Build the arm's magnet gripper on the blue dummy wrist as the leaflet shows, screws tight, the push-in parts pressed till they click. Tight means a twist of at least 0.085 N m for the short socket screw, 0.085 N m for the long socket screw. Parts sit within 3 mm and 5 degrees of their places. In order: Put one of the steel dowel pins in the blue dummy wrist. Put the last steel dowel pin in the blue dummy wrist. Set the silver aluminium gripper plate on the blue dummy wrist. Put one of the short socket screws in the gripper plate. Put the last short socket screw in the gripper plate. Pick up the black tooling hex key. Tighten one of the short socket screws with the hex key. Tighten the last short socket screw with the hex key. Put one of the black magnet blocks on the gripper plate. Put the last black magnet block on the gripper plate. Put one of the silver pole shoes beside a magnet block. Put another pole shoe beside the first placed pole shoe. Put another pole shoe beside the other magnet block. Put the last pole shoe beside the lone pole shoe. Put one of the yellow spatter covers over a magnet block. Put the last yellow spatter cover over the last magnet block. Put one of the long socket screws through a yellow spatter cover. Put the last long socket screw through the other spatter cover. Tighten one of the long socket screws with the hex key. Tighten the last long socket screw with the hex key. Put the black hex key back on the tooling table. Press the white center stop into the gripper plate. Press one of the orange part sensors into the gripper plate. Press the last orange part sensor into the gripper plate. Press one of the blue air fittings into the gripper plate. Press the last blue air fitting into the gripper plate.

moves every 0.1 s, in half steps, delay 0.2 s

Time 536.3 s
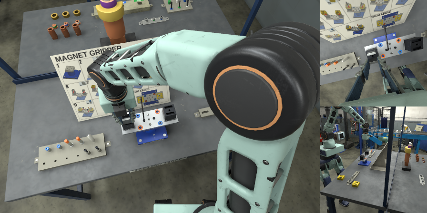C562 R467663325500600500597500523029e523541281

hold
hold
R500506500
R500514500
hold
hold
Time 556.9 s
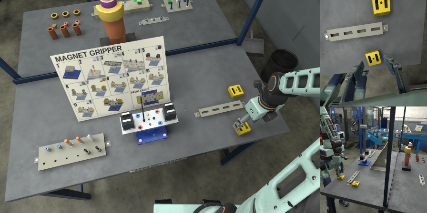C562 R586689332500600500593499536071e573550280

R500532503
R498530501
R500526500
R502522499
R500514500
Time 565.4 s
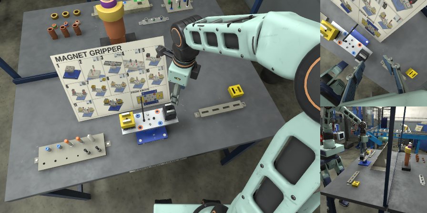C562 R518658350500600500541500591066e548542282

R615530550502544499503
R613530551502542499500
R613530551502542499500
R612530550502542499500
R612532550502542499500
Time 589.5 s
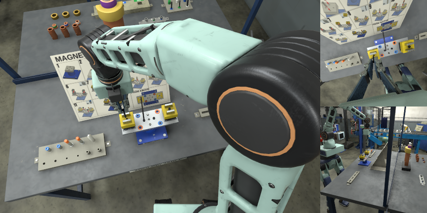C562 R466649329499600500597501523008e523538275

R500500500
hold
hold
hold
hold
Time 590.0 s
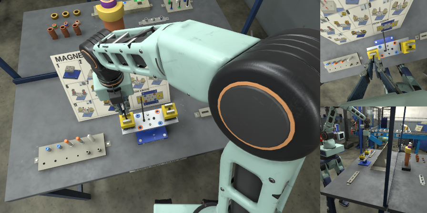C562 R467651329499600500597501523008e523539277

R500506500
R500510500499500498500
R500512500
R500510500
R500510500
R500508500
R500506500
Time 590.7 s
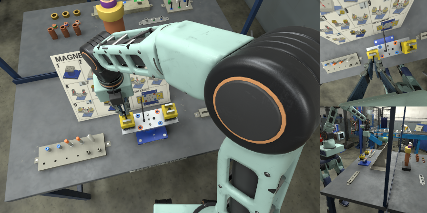C562 R466653329500600500597500523008e523539278

hold
hold
hold
R500508500
R500518500
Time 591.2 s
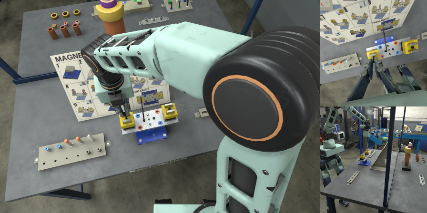C562 R466654329500600500597500523008e522540279

R500522500
R500522500
R500520500
R500520500
R500512500
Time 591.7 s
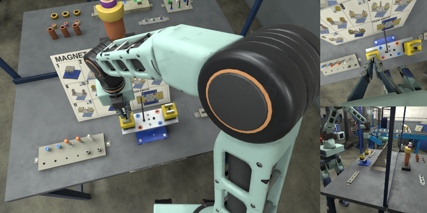C562 R467659329500600500597500523008e522541281

hold
hold
hold
hold
R500500500502500499515
R500500500502500499509
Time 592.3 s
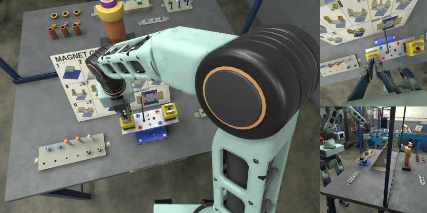C562 R467661329500600500597500523008e521542282

hold
hold
hold
hold
R501484502
R507472503500502500500
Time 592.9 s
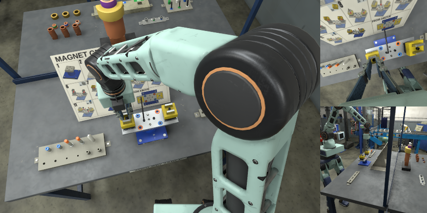C562 R467661329501600501597499523017e521542282

R529482509500506500500
R551504515498508501500
R564526520498508501500
R561540520501508502500
R538542512500506500500
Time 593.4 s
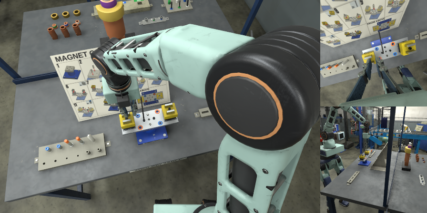C562 R473658331500600500598500520017e524540279

R516534505
R503520500
hold
hold
hold
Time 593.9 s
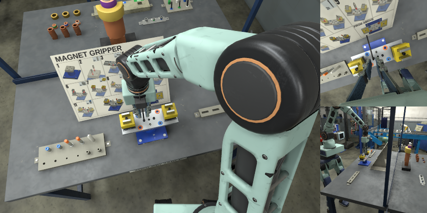C562 R482668333500600500599500515017e526541283

hold
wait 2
R500510500
R500522500
R500526500
R500522500
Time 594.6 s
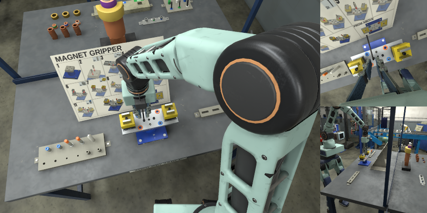C562 R482668333500600500599500515017e526542283

R500514500
hold
hold
R500498500501500502483
hold
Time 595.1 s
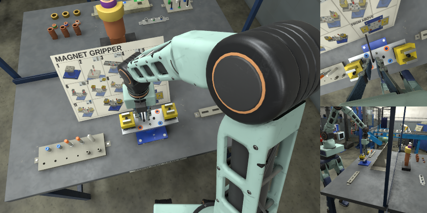C562 R482673333500600500599500515017e525543286

hold
hold
hold
hold
hold
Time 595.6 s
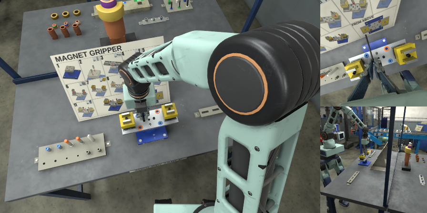C562 R482673333499600501599501515004e525543285

hold
R497480500
R490458497503498500500
R470438489508496501500
R449428480514492502500
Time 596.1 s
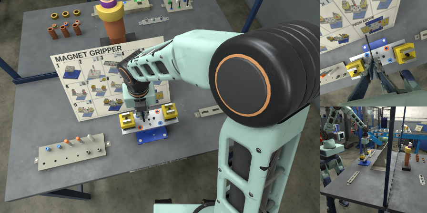C562 R481670333499600501599501516004e525542285

R438436478517490503500
R443456479514492502500
R462488488508496501500
R484514495504498502500
R496516498
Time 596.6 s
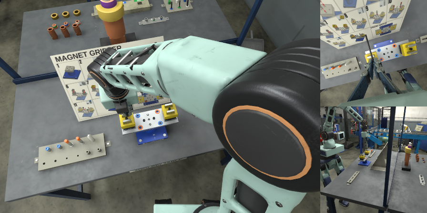C562 R468655329497599513598500522004e523536271

R500506500
hold
hold
hold
hold
hold
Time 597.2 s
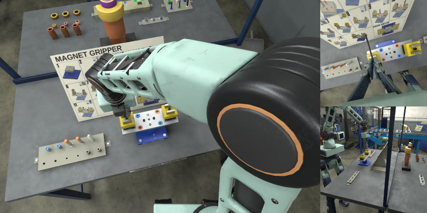C562 R467657328496599514597500523004e522537271

R500506500
R500510500
R498512501
R500512500
hold
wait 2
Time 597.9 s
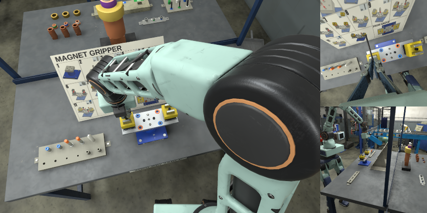C562 R467660329496599514597500523004e521537273

R500502500500500500514
R500502500500500500511
hold
hold
hold
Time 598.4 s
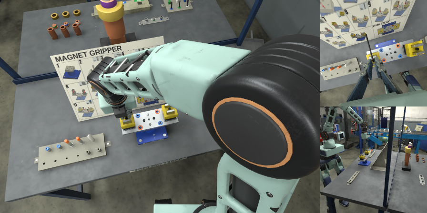C562 R467660328496599514597500523017e521537273

hold
hold
hold
hold
R500482500
R497466502500500500495
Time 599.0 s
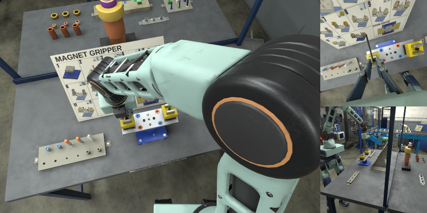C562 R467660328496599514597500523017e521537273

R489462508496500498500
R476466522490500497486
R460486534485500496500e485530565
R450504541481498494500e473546586
R463520531485500496500
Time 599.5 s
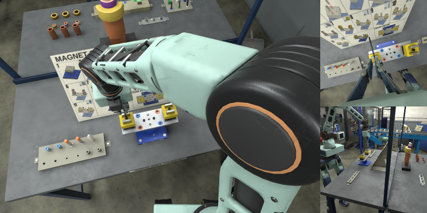C562 R464653331497599511597500523006e522537273

R481526514
R497516502500500500500
hold
hold
hold
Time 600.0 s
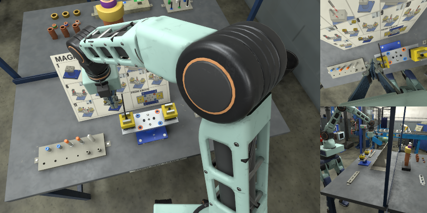C562 R457656337500600500597500523000e517546288

hold
hold
hold
R500510500
R499522498
R499526498
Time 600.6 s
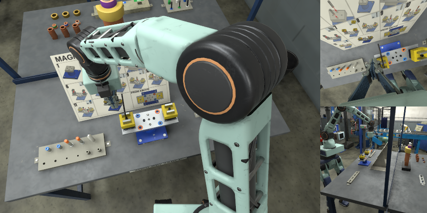C562 R457656337500600501597500523000e517546288

R501522502
R515512511
R531506522
R554500523498500501500
R571500510
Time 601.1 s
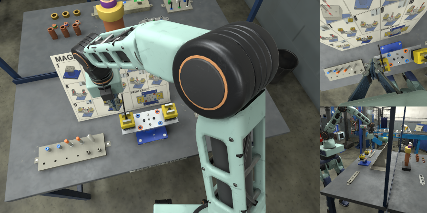C562 R458662338500600501597500523000e516547290

R582500483
R575498453
R548498426
R517500411
R477500413
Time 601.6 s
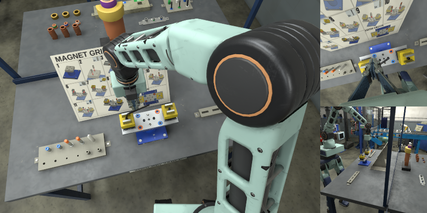C562 R476662336499600500597501523000e525541283

R444500429
R419502463
R406502496
R420502536
R438500567e471540563
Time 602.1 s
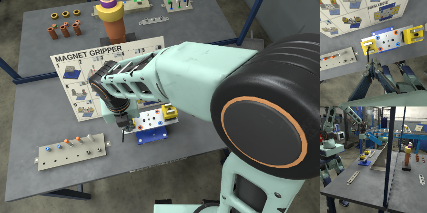C562 R467662317500600501597500523000e522538274

R475500585e489536557
R508500590e506528545
R548500576e524512527
R575500552e539494506
R589500514e548476480
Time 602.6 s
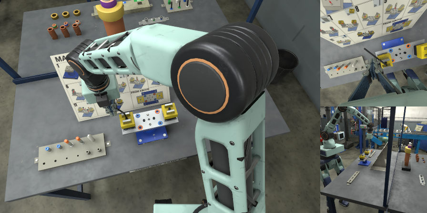C562 R456662335500600500597500523000e516547289

R587500477
R567500442
R537500419
R500500411
R465500417
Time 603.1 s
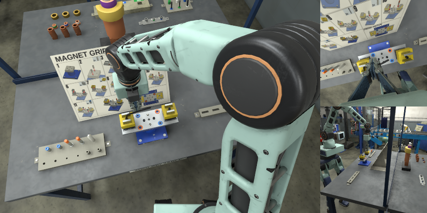C562 R477662334499600500597501523000e526541282

R432500440
R413500472
R411500513
R424502548
R451502575
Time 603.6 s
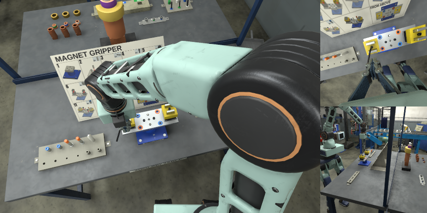C562 R465662317500600501597500523000e521538276

R486502589
R526500584e516522540
R559500568e535508521
R583498539e546488496
R591498503e549472472
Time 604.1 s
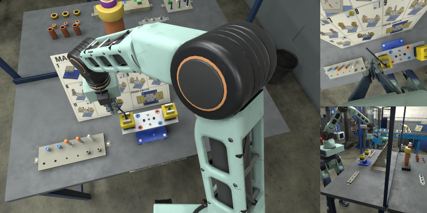C562 R457662336500600499597500523000e516547290

R579500463
R560500432
R524500414
R487500411
R452500426
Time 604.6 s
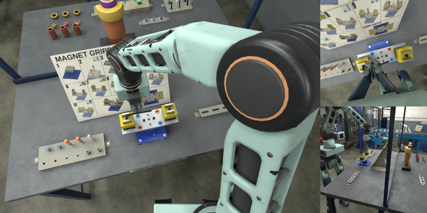C562 R479662330499600501597501523000e527539278

R424500449
R410502488
R414502525
R435502560
R463500581
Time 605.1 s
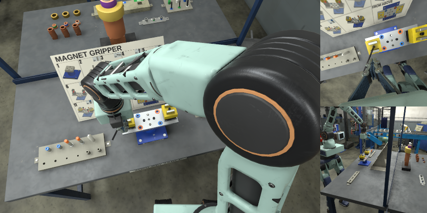C562 R463662317500600501597500523000e521539277

R500500589e504530549
R536500585e523518535
R571500560e538500512
R588500526e548482488
R588500486
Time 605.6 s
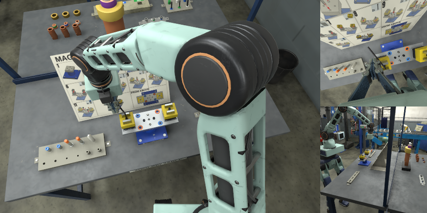C562 R458662338500600500597500523000e517548291

R576500452
R547500424
R512500410
R474500413
R441500429
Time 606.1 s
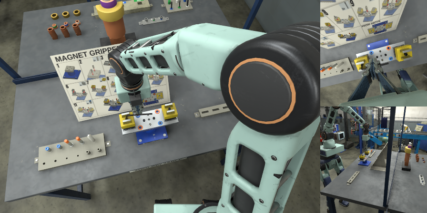C562 R478662331499600501597501523000e528540281

R418500465
R408500500
R419502539
R439502566
R473502579
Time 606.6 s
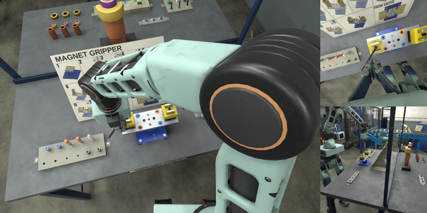C562 R462662318500600501597500523000e520540278

R501500576e503526542
R521500564e515516528
R531500547e519506516
R528500529
R526500518
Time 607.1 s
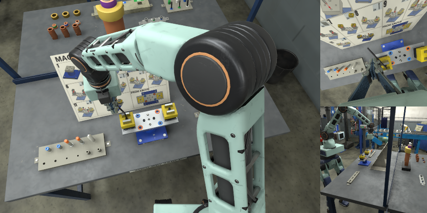C562 R457663337500600500597500523000e517548291

R520500510
R515500507
R511500505
hold
hold
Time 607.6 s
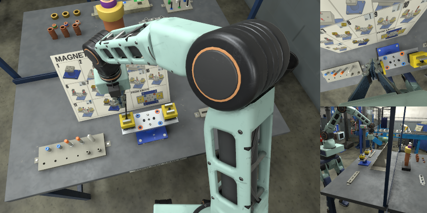C562 R462663341499600500597501523000e520548292

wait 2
R496500498
R489500495
R483490493
R483480490
R485472489
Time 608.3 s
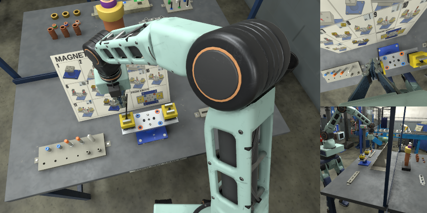C562 R461662341500600500597500523000e519548292

R489468491
R497466492500502500500
R509466489500504500515
R528476470500512500500
R543492454500520500518
